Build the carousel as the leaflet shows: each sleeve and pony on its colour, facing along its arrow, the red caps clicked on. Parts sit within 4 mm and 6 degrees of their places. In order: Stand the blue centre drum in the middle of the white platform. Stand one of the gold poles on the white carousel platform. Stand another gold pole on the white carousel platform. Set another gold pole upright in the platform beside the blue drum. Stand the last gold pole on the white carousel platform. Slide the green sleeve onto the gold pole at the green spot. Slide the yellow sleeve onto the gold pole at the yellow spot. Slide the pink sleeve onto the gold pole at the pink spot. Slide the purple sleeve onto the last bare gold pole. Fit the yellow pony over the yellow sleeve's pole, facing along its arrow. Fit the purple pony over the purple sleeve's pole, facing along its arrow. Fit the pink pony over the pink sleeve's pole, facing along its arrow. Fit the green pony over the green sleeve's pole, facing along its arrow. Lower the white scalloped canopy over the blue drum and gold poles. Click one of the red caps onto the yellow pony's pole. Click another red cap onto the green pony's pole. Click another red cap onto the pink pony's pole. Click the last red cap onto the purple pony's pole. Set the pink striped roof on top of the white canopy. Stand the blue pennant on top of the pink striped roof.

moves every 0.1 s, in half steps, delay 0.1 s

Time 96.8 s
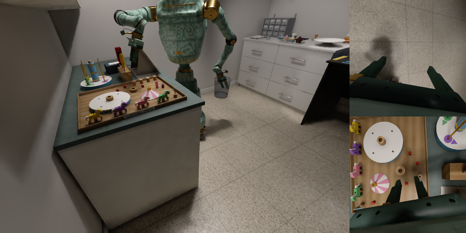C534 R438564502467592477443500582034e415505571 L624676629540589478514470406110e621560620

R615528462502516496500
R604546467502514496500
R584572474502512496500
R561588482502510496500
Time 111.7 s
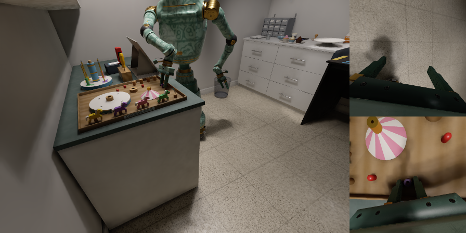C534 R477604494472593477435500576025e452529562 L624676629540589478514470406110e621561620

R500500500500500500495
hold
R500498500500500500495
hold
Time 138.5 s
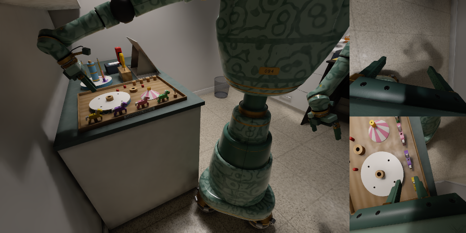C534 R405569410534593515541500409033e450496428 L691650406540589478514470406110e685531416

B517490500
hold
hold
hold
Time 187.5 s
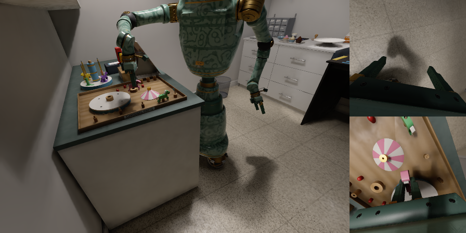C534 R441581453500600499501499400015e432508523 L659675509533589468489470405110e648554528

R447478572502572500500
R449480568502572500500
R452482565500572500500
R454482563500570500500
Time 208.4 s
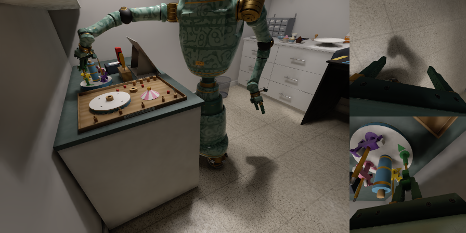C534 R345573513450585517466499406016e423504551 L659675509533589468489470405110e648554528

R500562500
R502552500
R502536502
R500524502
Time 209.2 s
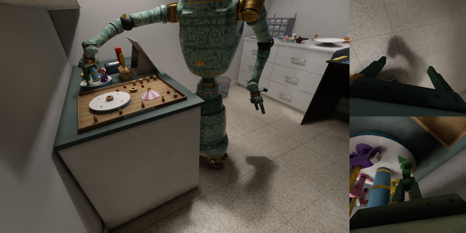C534 R345586512450585517466499406016e424512547 L659675509533589468489470405110e648554528

hold
hold
hold
R502500500
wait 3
R498498500
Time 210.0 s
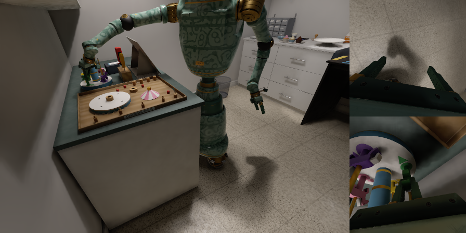C534 R345586512450585517466499406016e424512547 L659675509533589468489470405110e648554528

hold
R498498500
R498500500
R498500500
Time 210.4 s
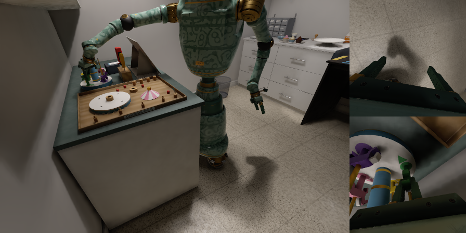C534 R345586512450585517466499406016e424512547 L659675509533589468489470405110e648554528

hold
hold
hold
R502498500
R504498500
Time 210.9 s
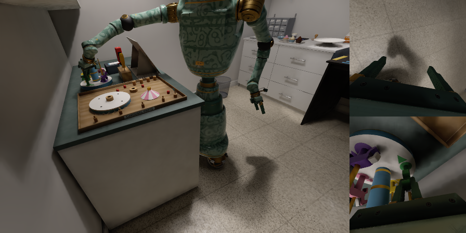C534 R345586512450585517466499406016e424513546 L659675509533589468489470405110e648554528

R506498501
R504500498
R502500498
hold
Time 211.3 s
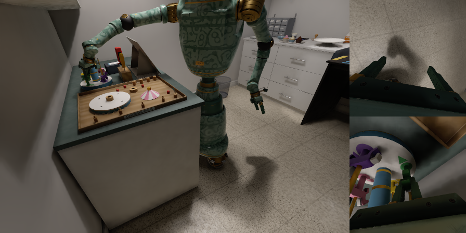C534 R345586512450585517466499406016e424512547 L659675509533589468489470405110e648554528

hold
hold
R502500500500500500516
R502496500
R500478500
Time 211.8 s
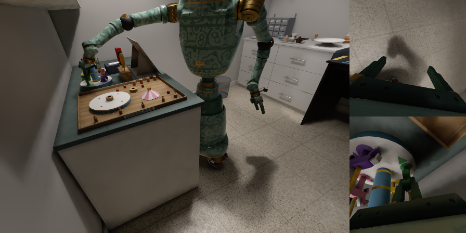C534 R346586512450585517466499406031e424512547 L659675509533589468489470405110e648554528

R500458500
R500446500
R500442500
R500438500
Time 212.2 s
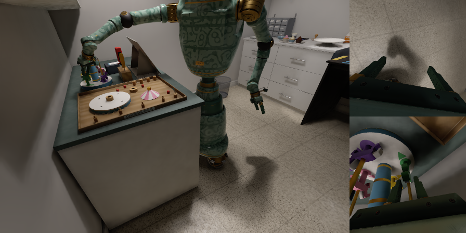C534 R346579512450585517466499406032e423508549 L659675509533589468489470405110e648554528

R500438500
R500438500
R504440497
R521448478500498498500
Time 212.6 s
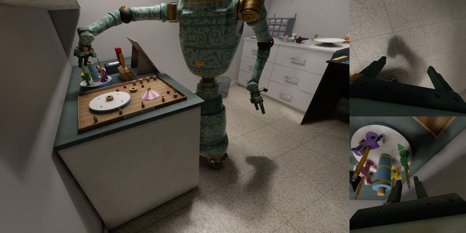C534 R345566512450585517466499406032e423501553 L659675509533589468489470405110e648554528

R539462456
R558490433500494500500
R572518418500492500500
R577536413500490498500
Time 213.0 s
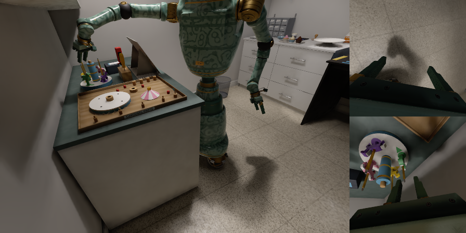C534 R353559504450585516468499405032e423496552 L659675509533589468489470405110e648554528

R577542413500488498500
R577544415500488498500
R577544415500486498500
R577544415500486498500
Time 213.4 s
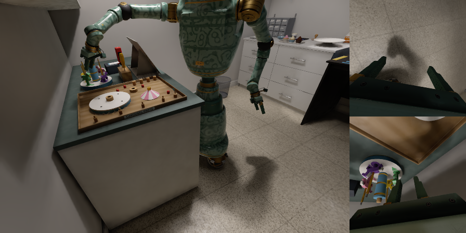C534 R369567486450585512476499403032e425497543 L659675509533589468489470405110e648554528

R577544413500486498500
R577544413500488498500
R577544417498488498500
R577544417498490498500
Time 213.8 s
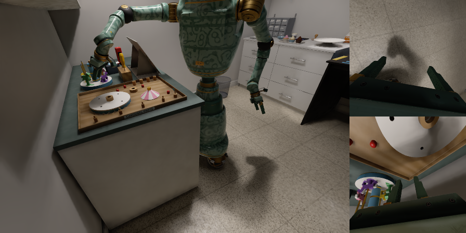C534 R385576468450586508485500401032e429502529 L659675509533589468489470405110e648554528

R570540422500492498500
R556530436500494500500
R539520456
R521510480498498500500
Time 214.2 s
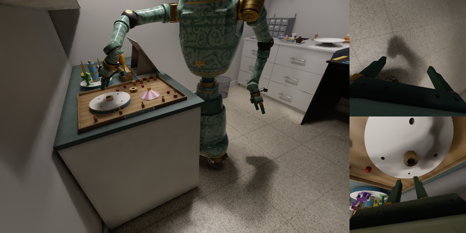C534 R399585452450587505491501400032e436508516 L659675509533589468489470405110e648554528

R507504493
hold
hold
R500498502500500500540
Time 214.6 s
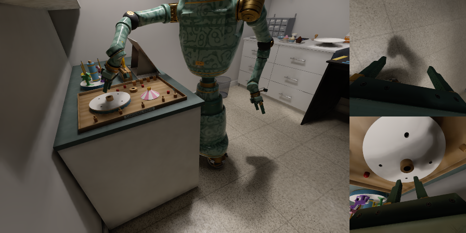C534 R402586450450587504492500400032e438509513 L659675509533589468489470405110e648554528

hold
hold
hold
R500502498
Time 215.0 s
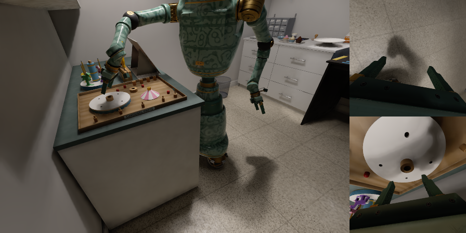C534 R402586450450587504492500400072e438509514 L659675509533589468489470405110e648554528

R500514496
R499530494
R498542496
R500544498
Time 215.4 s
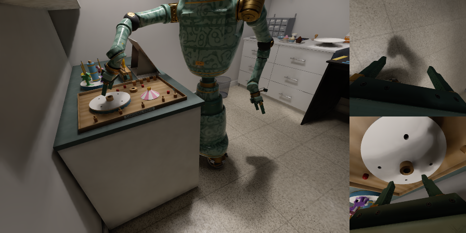C534 R402589449450587504492500400072e439511512 L659675509533589468489470405110e648554528

R502540500
R500532502
R500520500
hold
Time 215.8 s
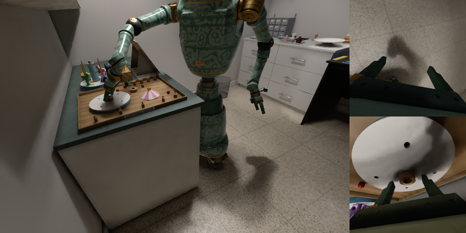C534 R402598449450587504492500400072e442517510 L659675509533589468489470405110e648554528

hold
hold
R500498502500500500460
R500498500500500500460
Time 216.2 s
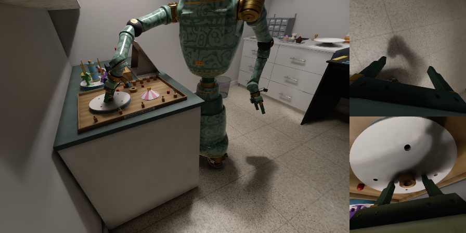C534 R402599449450587504492500400060e442518510 L659675509533589468489470405110e648554528

R500498500500500500460
R500500500500500500490
R500488500500500500490
R500466500500500500490
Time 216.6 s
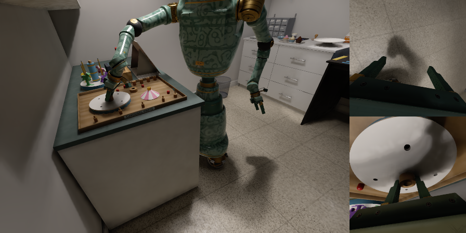C534 R402599449450587504492500400039e442518510 L659675509533589468489470405110e648554528

R500436500
R502408500
R500388502
R500380504
